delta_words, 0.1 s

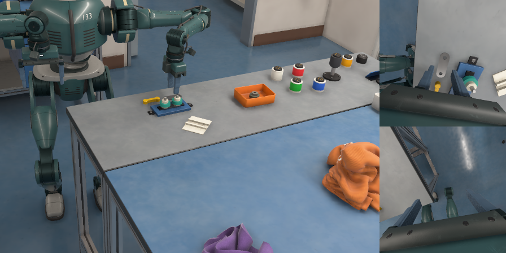R -440 791 1460, 0 100 0, -95 0 -30, 110. L -2 909 1693, 0 100 0, 46 0 -89, 42. Base. Camera 954, 4 54 84, 100 -7 0

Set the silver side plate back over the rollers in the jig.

L down 9 B500500500
